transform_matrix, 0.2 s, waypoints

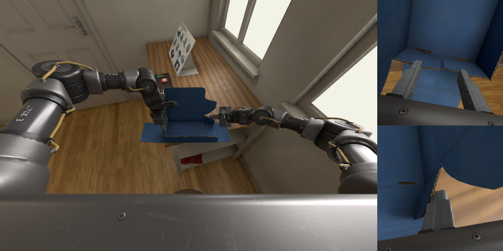R 594 -140 861, 45 66 -61, 80 1 60, 0. L 528 136 880, 1 -9 -100, -100 -1 -1, 55. Base. Head 0 56. Camera 119 -2 1468, 56 0 -83, 0 -100 0
right matrix: -0.398 0.801 0.447 0.594 0.753 0.007 0.658 -0.140 0.524 0.599 -0.606 0.861; gripper: 0.000
left matrix: 0.013 -1.000 0.007 0.528 -0.996 -0.013 -0.089 0.136 0.090 -0.006 -0.996 0.880; gripper: 0.055
base: 0.000 0.000 0.000
head: 0.001 0.976

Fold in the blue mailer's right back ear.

right matrix: -0.398 0.795 0.458 0.591 0.764 0.012 0.645 -0.139 0.507 0.607 -0.612 0.859
left matrix: 0.016 -1.000 -0.002 0.526 -0.996 -0.015 -0.086 0.138 0.086 0.003 -0.996 0.872; gripper: 0.056
